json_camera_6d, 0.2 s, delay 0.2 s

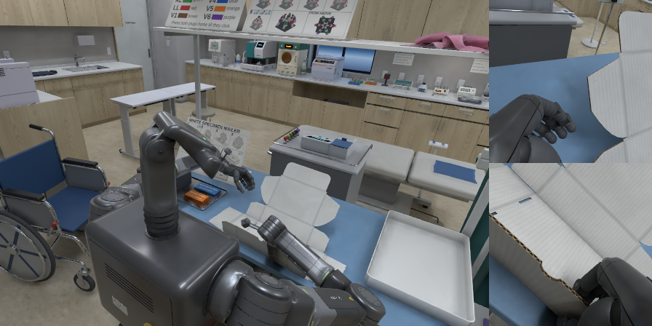R 109 344 1041, -7 91 42, 48 -34 81, 0, tips 16 37 123, 22 49 125, 4 48 123, -11 45 120, -28 49 110. L 12 116 1298, 42 89 -16, -70 21 -68, 50, tips 15 -14 125, 21 -79 125, 4 -79 126, -12 -80 122, -27 -81 110. Base. Camera 788, 4 -89 -45
{"right": {"position": [0.109, 0.344, 1.041], "rotation": [-0.874, -0.256, 0.413, 0.481, -0.336, 0.810], "gripper": 0.000, "thumb": [0.016, 0.037, 0.123], "index": [0.022, 0.049, 0.125], "middle": [0.004, 0.048, 0.123], "ring": [-0.011, 0.045, 0.120], "little": [-0.028, 0.049, 0.110]}, "left": {"position": [0.012, 0.116, 1.298], "rotation": [0.576, -0.402, -0.712, -0.699, 0.210, -0.684], "gripper": 0.050, "thumb": [0.015, -0.014, 0.125], "index": [0.021, -0.079, 0.125], "middle": [0.004, -0.079, 0.126], "ring": [-0.012, -0.080, 0.122], "little": [-0.027, -0.081, 0.110]}, "base": [0.000, 0.000, 0.000]}

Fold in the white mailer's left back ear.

{"right": {"position": [0.107, 0.351, 1.042], "rotation": [-0.876, -0.252, 0.412, 0.478, -0.327, 0.815], "gripper": 0.000, "thumb": [0.020, 0.069, 0.106], "index": [0.019, 0.032, 0.116], "middle": [0.005, 0.042, 0.120], "ring": [-0.012, 0.045, 0.119], "little": [-0.028, 0.049, 0.110]}, "left": {"position": [0.012, 0.138, 1.307], "rotation": [0.636, -0.203, -0.744, -0.705, 0.240, -0.668], "gripper": 0.050, "thumb": [0.015, -0.014, 0.125], "index": [0.021, -0.079, 0.125], "middle": [0.004, -0.079, 0.126], "ring": [-0.012, -0.080, 0.122], "little": [-0.028, -0.080, 0.110]}, "base": [0.000, 0.000, 0.000]}
